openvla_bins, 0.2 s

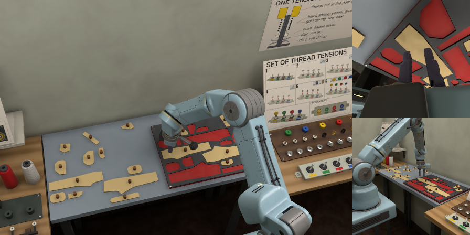R -21 120 1561, -5 62 78, 26 -75 61, 21. Base. Camera 1343, 5 -63 -78

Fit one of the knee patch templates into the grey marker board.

90 143 114 128 126 126 75 128 128 128
